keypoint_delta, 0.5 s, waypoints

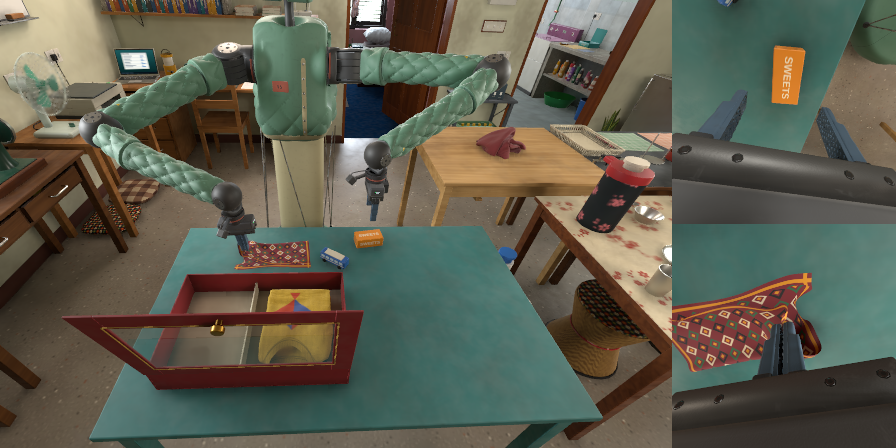R -289 750 789, 10 99 1, -99 10 -5, 2. L 142 652 887, 0 100 0, -5 0 100, 80. Base. Camera 813, 2 63 78, 100 -3 0

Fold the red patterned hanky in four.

R491521499505499500496500500 L500500499500500502502501502 B500500500
